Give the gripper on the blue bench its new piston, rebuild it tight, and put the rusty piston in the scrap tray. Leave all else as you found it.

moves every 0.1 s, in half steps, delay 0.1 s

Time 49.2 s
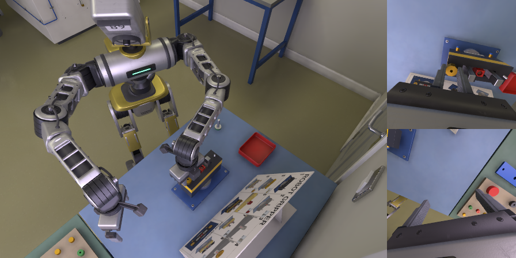C554 R446695308500600500499500400110e399645362 L495709345500600500554500584026e521662412

L500500500500380500500
L500500500500380500500
L500500500500380500500
L500498500499380499500
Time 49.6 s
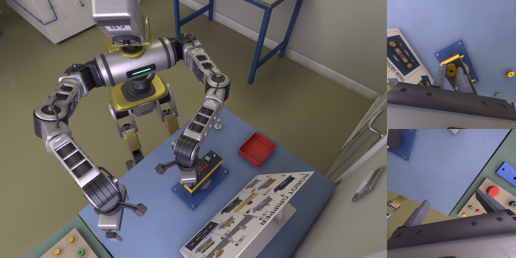C554 R446695308500600500499500400110e399645362 L495709345500600500479500598026e521662412

L501498501499380499500
L501498501500380500500
L501498501500380500500
L500498500500380500500
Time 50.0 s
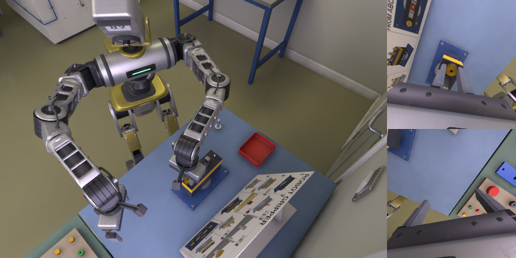C554 R446695308500600500499500400110e399645362 L495709345500600500406500534026e521661412

L500500500500380500500
L499500501500380500500
L500498503500380500500
L499498501500380500500
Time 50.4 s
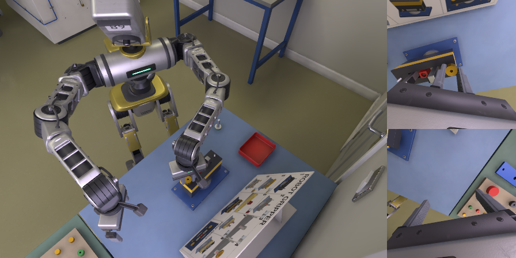C554 R447695308500600500499500400110e399645362 L495709345500600500409500458026e521661412

L499498501500380500500
L499498501500382500500
L499500501500382500500
L499500501500380500500
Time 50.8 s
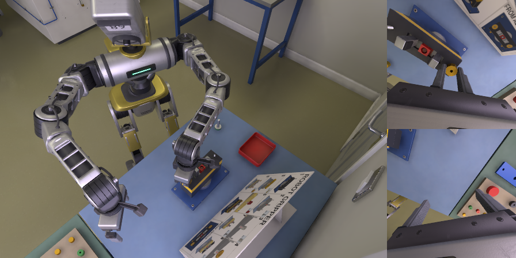C554 R447695308500600500499500400110e399645362 L495709345500600500476500403026e522661412

L499500501500380500500
L499498501500380500500
L500498500500388500500
L500500500500430500500
